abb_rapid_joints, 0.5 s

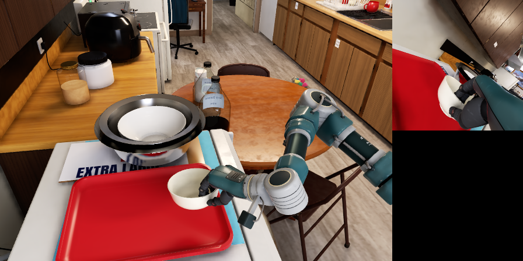R joints 127 58 -116 123 -133 103 -79, 538 -306 1111, 30 -34 -89, 61 -65 46, 0, tips 18 39 123, 24 56 125, 9 51 125, -12 53 121, -26 62 109. Torso joints 649. Camera 643 239 1677, -11 -83 -55, -99 14 -1
MoveAbsJ [126.9,58.0,-116.2,122.5,-133.3,102.9,-78.6], vmax, fine, tool0;
g_MoveTo 0.0;
Set_thumb [18.5,39.3,123.3];
Set_index [24.5,56.0,125.2];
Set_middle [8.6,51.1,125.3];
Set_ring [-11.9,52.5,121.2];
Set_little [-26.3,61.6,108.8];
Set_torso [648.9];

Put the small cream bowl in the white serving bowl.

MoveAbsJ [134.4,65.6,-115.9,108.7,-133.5,92.0,-99.3], vmax, fine, tool0;
Set_thumb [17.6,71.3,106.3];
Set_index [19.3,35.9,115.3];
Set_middle [5.2,39.8,118.6];
Set_ring [-11.5,48.4,119.4];
Set_little [-25.3,60.6,108.8];
